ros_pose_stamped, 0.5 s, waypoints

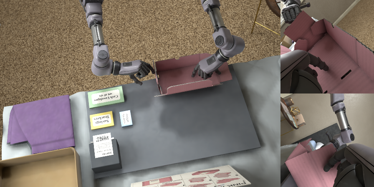R 443 -179 790, 44 50 -74, -16 86 49, 41, tips 15 8 124, 24 84 125, 5 43 74, -11 40 66, -27 38 60. L 472 98 727, 14 -5 -99, 8 100 -4, 77, tips 15 17 120, 26 -105 124, 5 -44 74, -11 -40 67, -27 -38 60. Base. Camera 1310 -291 2216, -49 4 -87, 24 97 -9
right_pose: {position: {x: 0.4435, y: -0.1785, z: 0.7898}, orientation: {x: -0.016, y: 0.933, z: 0.265, w: 0.241}}
right_gripper: {position: 0.0409}
right_thumb: {thumb_x: 0.0149, thumb_y: 0.0081, thumb_z: 0.1242}
right_index: {index_x: 0.0239, index_y: 0.0845, index_z: 0.1254}
right_middle: {middle_x: 0.0050, middle_y: 0.0434, middle_z: 0.0745}
right_ring: {ring_x: -0.0113, ring_y: 0.0402, ring_z: 0.0662}
right_little: {little_x: -0.0270, little_y: 0.0376, little_z: 0.0596}
left_pose: {position: {x: 0.4721, y: 0.0984, z: 0.7267}, orientation: {x: 0.041, y: 0.996, z: -0.023, w: 0.069}}
left_gripper: {position: 0.0766}
left_thumb: {thumb_x: 0.0148, thumb_y: 0.0174, thumb_z: 0.1199}
left_index: {index_x: 0.0259, index_y: -0.1048, index_z: 0.1242}
left_middle: {middle_x: 0.0050, middle_y: -0.0435, middle_z: 0.0743}
left_ring: {ring_x: -0.0113, ring_y: -0.0398, ring_z: 0.0665}
left_little: {little_x: -0.0270, little_y: -0.0376, little_z: 0.0596}
base: {forward: 0.0000, left: 0.0000, turn_left: 0.000}

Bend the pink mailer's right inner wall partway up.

right_pose: {position: {x: 0.4334, y: -0.2182, z: 0.7965}, orientation: {x: -0.019, y: 0.940, z: 0.266, w: 0.212}}
right_gripper: {position: 0.0241}
right_thumb: {thumb_x: 0.0150, thumb_y: 0.0199, thumb_z: 0.1242}
right_index: {index_x: 0.0226, index_y: 0.0707, index_z: 0.1254}
right_middle: {middle_x: 0.0050, middle_y: 0.0434, middle_z: 0.0752}
right_ring: {ring_x: -0.0113, ring_y: 0.0399, ring_z: 0.0661}
right_little: {little_x: -0.0270, little_y: 0.0376, little_z: 0.0601}
left_pose: {position: {x: 0.4661, y: 0.1024, z: 0.7152}, orientation: {x: 0.042, y: 0.997, z: -0.006, w: 0.071}}
left_gripper: {position: 0.0613}
left_thumb: {thumb_x: 0.0142, thumb_y: 0.0171, thumb_z: 0.1199}
left_index: {index_x: 0.0239, index_y: -0.0901, index_z: 0.1274}
left_middle: {middle_x: 0.0050, middle_y: -0.0441, middle_z: 0.0744}
left_ring: {ring_x: -0.0113, ring_y: -0.0404, ring_z: 0.0673}
left_little: {little_x: -0.0271, little_y: -0.0373, little_z: 0.0600}
base: {forward: 0.0005, left: -0.0001, turn_left: 0.000}
